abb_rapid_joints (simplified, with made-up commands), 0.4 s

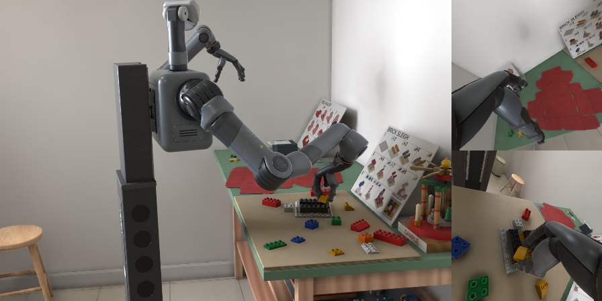R joints 30 32 -25 92 80 -98 -77, 516 -141 78, 1 1 -100, -44 90 0, 25, tips 17 25 123, 25 67 124, 6 66 125, -13 42 57. L joints -28 73 70 126 93 -96 15, 363 486 447, 0 0 -100, -100 0 0, 96, tips 17 13 122, 29 -106 123, 6 -107 125, -18 -107 121. Torso joints 680. Base. Camera -284 -1769 629, 26 94 -21, 96 -27 -3
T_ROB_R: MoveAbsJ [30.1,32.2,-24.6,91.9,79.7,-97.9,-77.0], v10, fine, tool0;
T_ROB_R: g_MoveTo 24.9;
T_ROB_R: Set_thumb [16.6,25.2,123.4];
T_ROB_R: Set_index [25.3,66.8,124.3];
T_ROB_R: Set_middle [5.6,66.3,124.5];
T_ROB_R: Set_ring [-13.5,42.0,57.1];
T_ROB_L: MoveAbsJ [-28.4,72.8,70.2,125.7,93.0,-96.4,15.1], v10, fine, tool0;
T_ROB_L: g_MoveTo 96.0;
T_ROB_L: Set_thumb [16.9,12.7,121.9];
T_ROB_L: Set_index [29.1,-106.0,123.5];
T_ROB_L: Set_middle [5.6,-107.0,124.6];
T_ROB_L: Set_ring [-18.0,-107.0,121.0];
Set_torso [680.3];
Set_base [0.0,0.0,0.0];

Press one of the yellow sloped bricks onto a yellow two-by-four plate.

T_ROB_R: MoveAbsJ [38.1,28.0,-33.9,86.9,82.7,-101.8,-85.9], v150, fine, tool0;
T_ROB_R: g_MoveTo 10.3;
T_ROB_R: Set_thumb [23.6,65.2,105.4];
T_ROB_R: Set_index [23.3,47.4,117.5];
T_ROB_R: Set_middle [5.6,43.8,114.0];
T_ROB_R: Set_ring [-13.5,42.9,56.1];
T_ROB_L: MoveAbsJ [-28.4,72.7,70.1,125.8,93.0,-96.4,15.1], v10, fine, tool0;
Set_base [0.1,0.0,0.0];
